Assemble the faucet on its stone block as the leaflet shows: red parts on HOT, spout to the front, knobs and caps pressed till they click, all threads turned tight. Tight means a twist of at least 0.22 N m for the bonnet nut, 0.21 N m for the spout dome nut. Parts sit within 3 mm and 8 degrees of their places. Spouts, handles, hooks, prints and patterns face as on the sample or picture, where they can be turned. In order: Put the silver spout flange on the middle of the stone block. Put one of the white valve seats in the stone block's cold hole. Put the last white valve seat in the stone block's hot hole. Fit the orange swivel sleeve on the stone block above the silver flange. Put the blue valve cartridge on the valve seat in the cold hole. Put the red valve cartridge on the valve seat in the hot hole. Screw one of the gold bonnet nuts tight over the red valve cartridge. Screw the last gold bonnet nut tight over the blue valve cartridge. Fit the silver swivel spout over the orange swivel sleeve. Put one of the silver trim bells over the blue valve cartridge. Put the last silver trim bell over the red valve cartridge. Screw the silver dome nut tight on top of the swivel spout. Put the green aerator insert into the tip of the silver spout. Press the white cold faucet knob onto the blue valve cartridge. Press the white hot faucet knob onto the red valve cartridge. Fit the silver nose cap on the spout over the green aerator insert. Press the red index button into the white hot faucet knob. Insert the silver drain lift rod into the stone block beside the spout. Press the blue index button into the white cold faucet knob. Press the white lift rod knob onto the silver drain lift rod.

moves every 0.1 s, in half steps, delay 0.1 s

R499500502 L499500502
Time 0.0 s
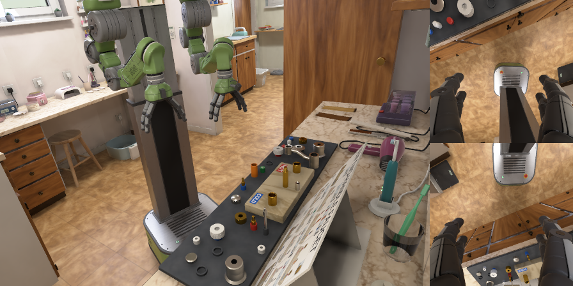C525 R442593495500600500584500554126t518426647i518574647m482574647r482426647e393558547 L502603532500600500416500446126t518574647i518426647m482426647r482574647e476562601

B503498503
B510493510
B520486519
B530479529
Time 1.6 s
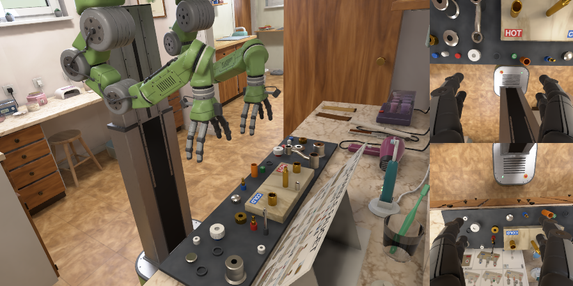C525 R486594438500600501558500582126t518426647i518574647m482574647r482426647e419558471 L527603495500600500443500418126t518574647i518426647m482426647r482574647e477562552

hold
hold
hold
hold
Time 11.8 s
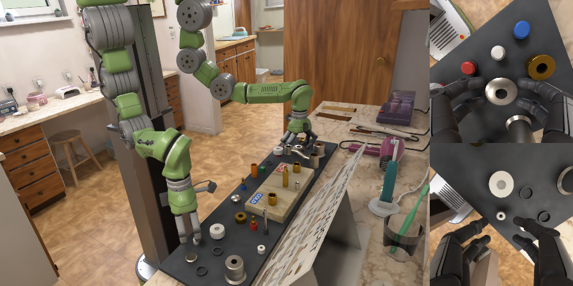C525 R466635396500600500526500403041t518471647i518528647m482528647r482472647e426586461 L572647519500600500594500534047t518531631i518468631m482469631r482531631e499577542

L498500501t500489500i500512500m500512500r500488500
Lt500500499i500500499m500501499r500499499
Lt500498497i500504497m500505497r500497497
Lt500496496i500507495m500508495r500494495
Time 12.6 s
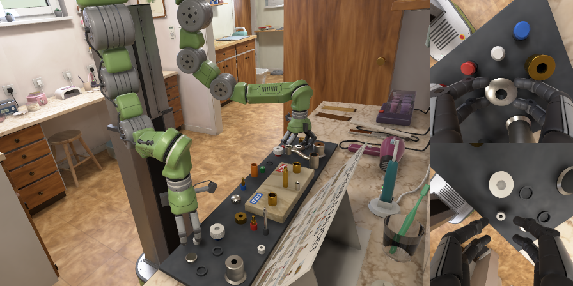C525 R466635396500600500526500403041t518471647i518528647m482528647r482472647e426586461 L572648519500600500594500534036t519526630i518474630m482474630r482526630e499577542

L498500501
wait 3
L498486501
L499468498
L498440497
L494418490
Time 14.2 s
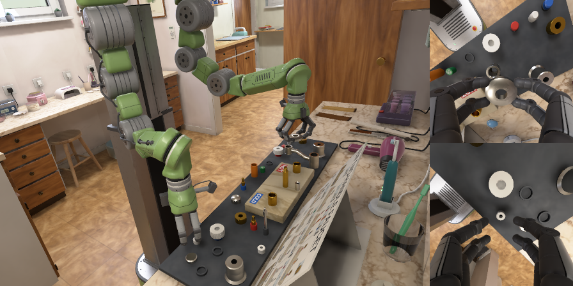C525 R466635396500600500526500403041t518471647i518528647m482528647r482472647e426586461 L561622491500600500593500537036t519526630i518474630m482474630r482526630e498571534

L454482395498496501500
L454482395
L454482395498496501500
L455482397498496501500
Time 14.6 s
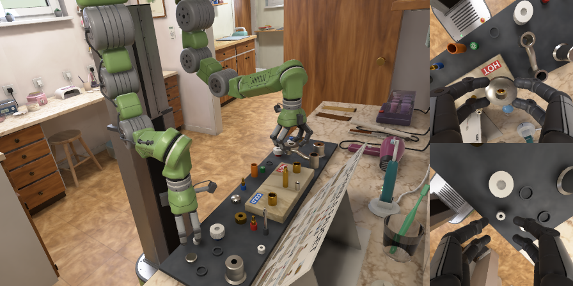C525 R466635396500600500526500403041t518471647i518528647m482528647r482472647e426586461 L552619469500600501592499540036t519526630i518474630m482474630r482526630e500569524

L457484400
L463488411497498499500
L475502440497498499500
L487516473
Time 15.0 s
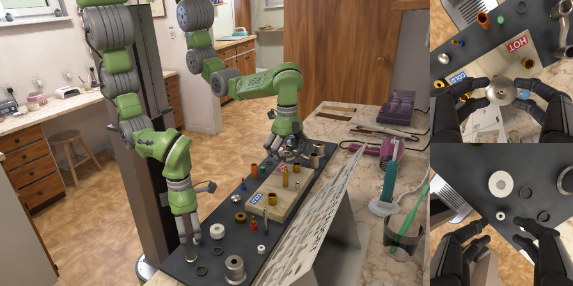C525 R466635396500600500526500403041t518471647i518528647m482528647r482472647e426586461 L543616448500600501591500542036t519526630i518474630m482474630r482526630e502566512

L495516496
hold
hold
hold
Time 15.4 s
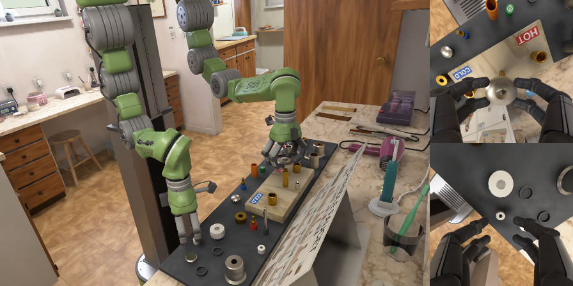C525 R466635396500600500526500403041t518471647i518528647m482528647r482472647e426586461 L541618444500600500591500542036t519526630i518474630m482474630r482526630e501566509

hold
hold
hold
hold
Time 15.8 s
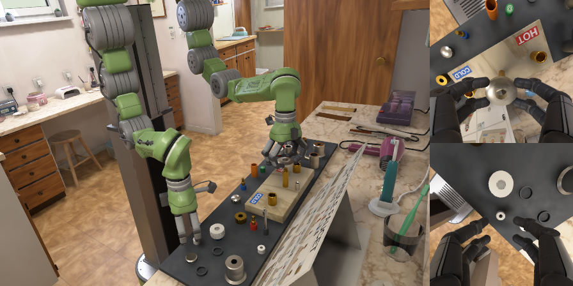C525 R466635396500600500526500403041t518471647i518528647m482528647r482472647e426586461 L541618444500600500591500542036t519526630i518474630m482474630r482526630e501566510

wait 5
L500506504
L500514504
L500518504
L499518503
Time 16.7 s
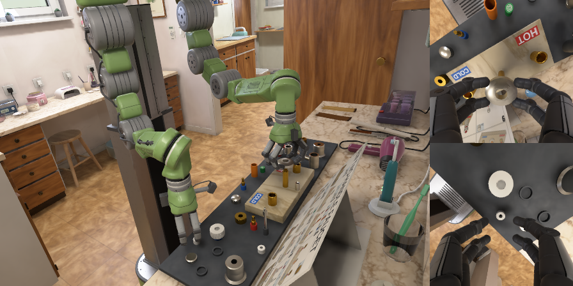C525 R466635396500600500526500403041t518471647i518528647m482528647r482472647e426586461 L541620444500600500591500542036t519526630i518474630m482474630r482526630e501567510

L499516503
L498518501
L499518503
L499522503
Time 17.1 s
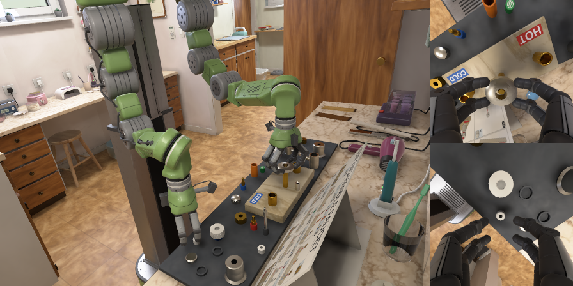C525 R466635396500600500526500403041t518471647i518528647m482528647r482472647e426586461 L541624444500600500591500542036t519526630i518474630m482474630r482526630e501569510

L499528503
L499534503
L499538503
L499540503
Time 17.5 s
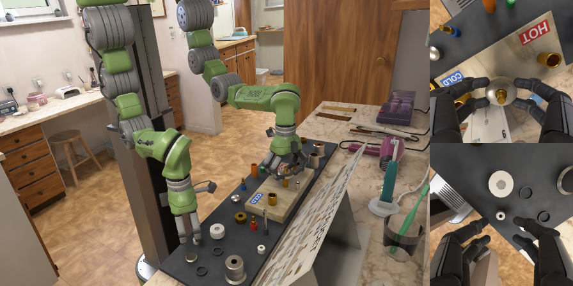C525 R466635396500600500526500403041t518471647i518528647m482528647r482472647e426586461 L541630444500600500591500542036t519526630i518474630m482474630r482526630e501570510

L499536503
L499532503
L499524503
L499516503
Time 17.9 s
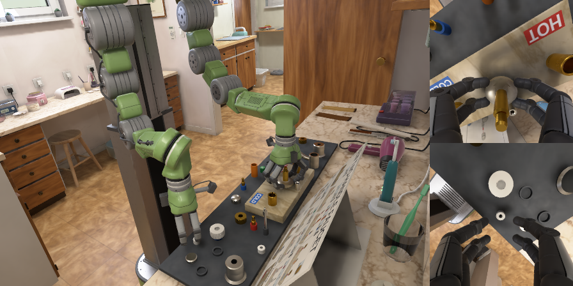C525 R466635396500600500526500403041t518471647i518528647m482528647r482472647e426586461 L541638444500600500591500542036t519526630i518474630m482474630r482526630e501572510

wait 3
L498500501t500498499i500503499m500504499r500497499
R499498503 Lt500500501i500501500m500501500r500499500
Lt500501500i500499500m500499500r500501500
L499502503t500502500i500498500m500498500r500502500
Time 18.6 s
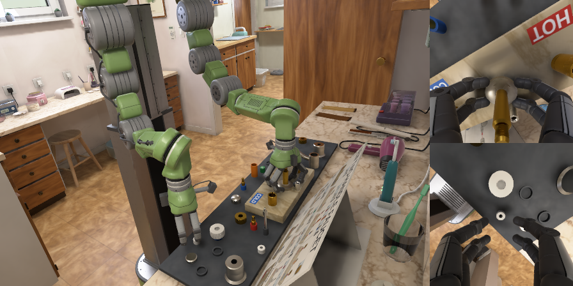C525 R466635396500600500526500403041t518471647i518528647m482528647r482472647e426586461 L541640444500600500591500542036t519526630i518474630m482474630r482526630e501573510

Lt500503500i500497500m500497500r500503500
Lt500503500i500496500m500496500r500503500
Lt500505500i500494501m500495501r500505500
Lt500505500m500495501r500505500
Li500495501m500495501r500505500
Lt500501500
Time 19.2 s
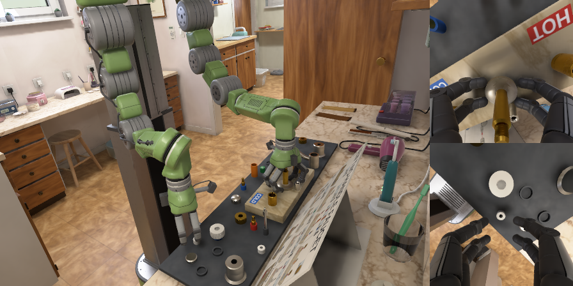C525 R466635396500600500526500403041t518471647i518528647m482528647r482472647e426586461 L541640444500600500591500542046t519532630i518470630m482470630r482531630e501573510

Lt500499500i500496501m500496502
Lr500501501
L498492504r500499500
L498476504r500498500
L499462503i500501500m500499500r500498500
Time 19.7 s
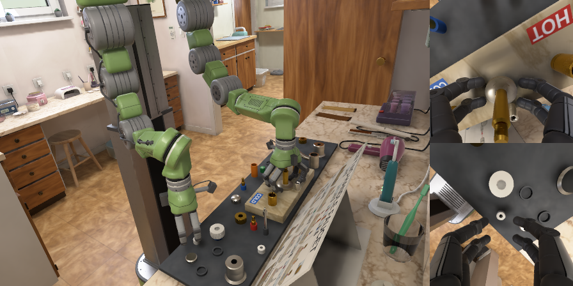C525 R466635396500600500526500403041t518471647i518528647m482528647r482472647e426586461 L541640444500600500591500542050t519532630i518466630m482467631r482534630e501573510

L500456500i500502500m500502499
L499466503t500500501
L499482503
Lm500501500
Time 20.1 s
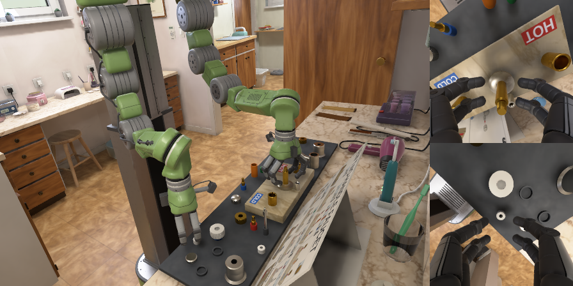C525 R466635396500600500526500403041t518471647i518528647m482528647r482472647e426586461 L541632444501600500591500542049t519532630i518467630m482467631r482532630e501571511

hold
hold
Lt500501502i500499502m500499502r500502503
Lt500510509i500490510m500490510r500511510
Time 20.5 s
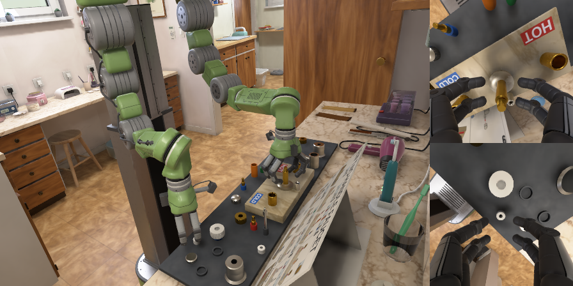C525 R466635396500600500526500403041t518471647i518528647m482528647r482472647e426586461 L541632444500600500591500542049t519532631i518468631m482468631r482532630e501571510

Lt500523515i500475516m500475516r500526516
Lt500532513i500469513m500469513r500531513
Lt500528507i500474507m500474507r500526507
Lt500518501i500482501m500482501r500517501
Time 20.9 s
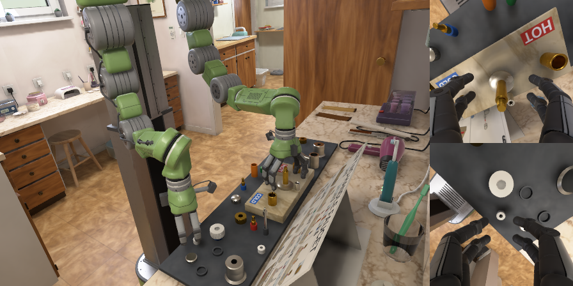C525 R466635396500600500526500403041t518471647i518528647m482528647r482472647e426586461 L541632444500600500591500542106t519561647i518439647m482439647r482561647e501571510

Lt500509499m500491499
hold
Lr500501500
hold
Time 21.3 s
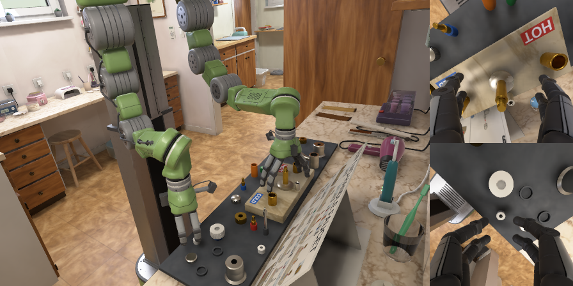C525 R466635396500600500526500403041t518471647i518528647m482528647r482472647e426586461 L541632444500600500591500542126t519574647i518426647m482427647r482573647e501571510

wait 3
R499508503t500505500i500495500m500495500r500505500
R498516504
R498524504t500505500i500495500m500495500r500505500
R499526503t500509498i500488497m500488497r500512497
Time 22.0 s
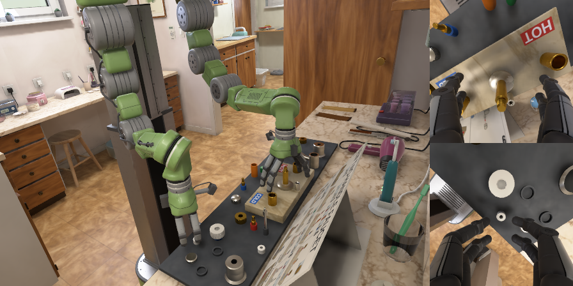C525 R466637397500600500525500403034t518475647i518525647m482525647r482475647e426587461 L541632444500600500591500542126t519574647i518426647m482426646r482574647e501571510

R499524503t500501500i500499500m500499500r500501500
R499518503
R499510503i500504501m500504501
hold
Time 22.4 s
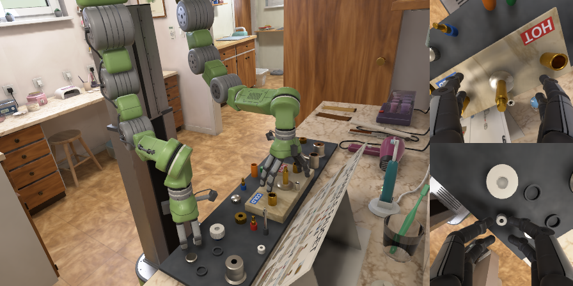C525 R466642397500600500526500403026t518479646i518521646m482521646r482479646e425587462 L541632444500600500591500542126t519574647i518426647m482426646r482574647e501571510

hold
hold
R498500501t500506500i500495500m500495500r500505500
Rt500511500i500489500m500489500r500511500
Rt500511500i500489500m500489500r500512500
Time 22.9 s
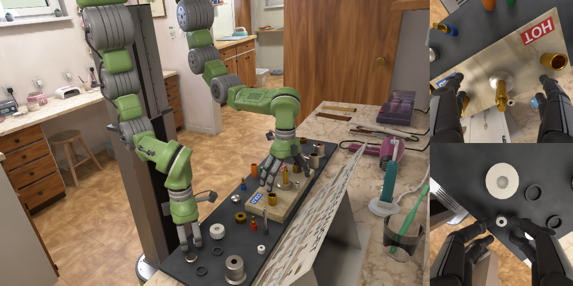C525 R466643397500600500526500403024t518481647i518520646m482520646r482480647e425588462 L541632444500600500591500542126t519574647i518426647m482426646r482574647e501571510

Rt500506498i500491497m500491497r500510497
Rt500515492i500478489m500480490r500520490
R499500503t500524486i500466479m500471481r500529481
Rt500525486i500465479m500474483r500526483
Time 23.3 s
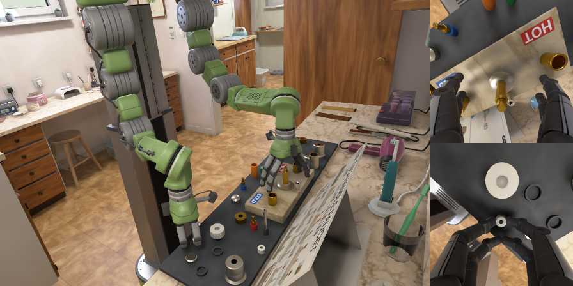C525 R466643397500600500526500403013t518486646i518515646m482506642r482494643e425588462 L541632444500600500591500542126t519574647i518426647m482426646r482574647e501571510

Rt500526486i500464479m500475484r500526484
Rm500475485
hold
R499496503 L499496503t500497500i500503500m500503500r500497500
R499486503 L499486503t500491500i500509500m500509500r500492500
R502470503e501500497 L502472508t500488500i500511500m500512500r500489500e501486502
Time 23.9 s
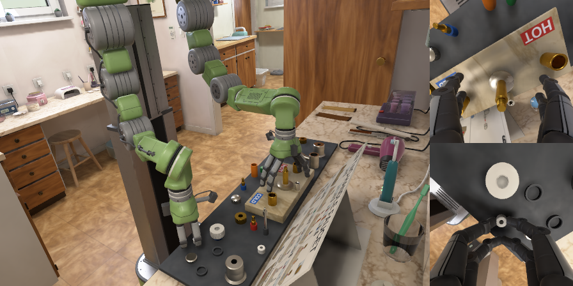C525 R466643397500600500526500403012t518487646i518515646m482505642r482495642e425588462 L541632444500600500591500542126t519573647i518427647m482427647r482573647e501571510

R511446507500496500500 L509460532t500490500i500511500m500512500r500489500
R526428513500492500500 L518456559t500492500i500510500m500511500r500490500
R553432525500486500500 L528466585t500494500i500510500m500512500r500490500
R580446535500480500500 L535478602t500495500i500510500m500512500r500490500
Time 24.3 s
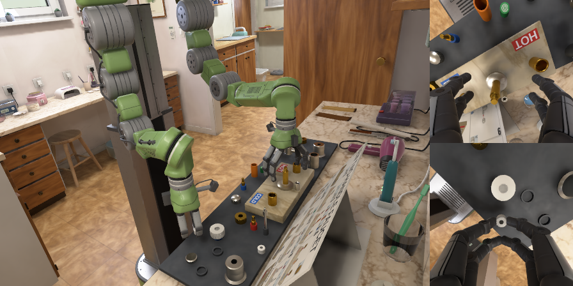C525 R468633398500600500528500404012t518487646i518515646m482505642r482495642e426586461 L543625450501600499591500542104t519560647i518440647m482442647r482559647e500570515

R595470542500476500500 L537486610t500494500i500510500m500512500r500490500
R603486543500474500500 L537486610t500493500i500510500m500512500r500490500
R603494543500472500500 L536486608t500492500i500511500m500512500r500489500
R604494544502472499500 L536486608t500492500i500511500m500512500r500489500
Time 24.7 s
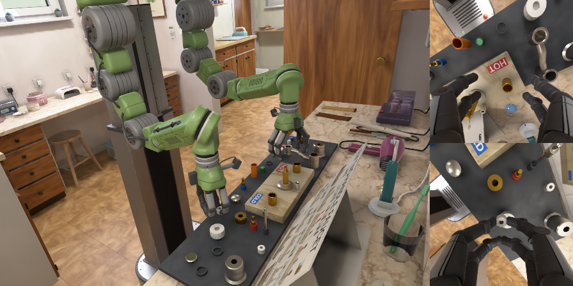C525 R487626406499600499543500410012t518487646i518515646m482505642r482495642e433584457 L551621471500600499591500542084t519552647i518453647m482456647r482547647e498571527

R602496545502474499500 L535488609t500492500i500511500m500505500r500489500
R601496544501474497500 L535488609t500491500i500505500m500505500r500495500
R597494541501474497500 L536486611t500491500i500505500m500504500r500495500
R589494539501476497500 L536486608t500489500i500505500m500503500r500496500
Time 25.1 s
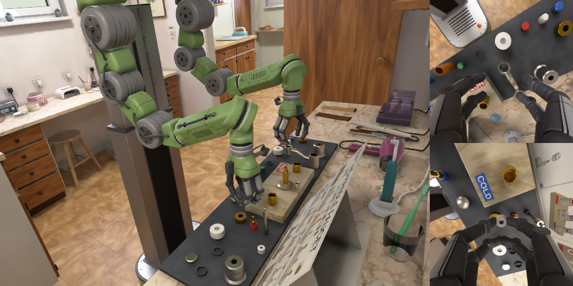C525 R508625414499600500560500420012t518487646i518515646m482505642r482495642e445582453 L558618493500600499591500542061t519542647i518464647m482466647r482536647e496571536

R567496529501482497500 L534488605t500497499i500508499m500506499r500492499
R542498517501488497500 L532488597t500498500i500502500m500501500r500497500
R518498508 L523490572t500498500r500499500
Re504502500 L512494546i500499500e504486507
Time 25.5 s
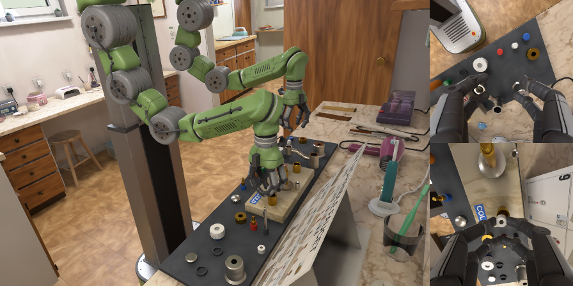C525 R523624421500600500570500429012t518487646i518515646m482505642r482495642e455579452 L566615514500600499591500542048t519534647i518470647m482471646r482530647e495569542

L503496521
hold
hold
hold
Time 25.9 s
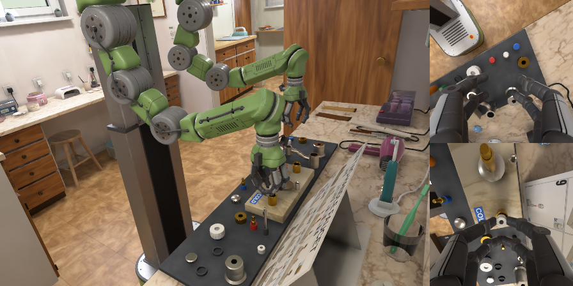C525 R524624421500600500571500429012t518487646i518515646m482505642r482495642e456579452 L568615521500600499591500542046t519532647i518469647m482470647r482530647e495567543

hold
L498498501
hold
L497498499
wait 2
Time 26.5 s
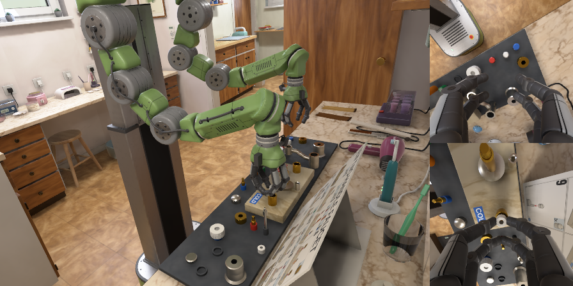C525 R524624421500600500571500429012t518487646i518515646m482505642r482495642e455579452 L568615521500600500591500542046t519531647i518469647m482470647r482530647e495567543

hold
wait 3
R497502499
R496504498
R496506498
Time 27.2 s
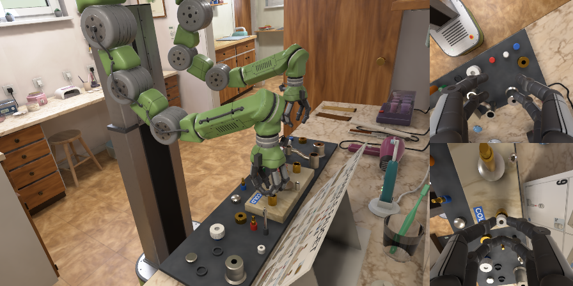C525 R524625421500600500571500429012t518487646i518515646m482505642r482495642e455579452 L568615520500600500591500542046t519531647i518469647m482470647r482530647e495567543

R496508498
R497512499
R498512501
R498512501
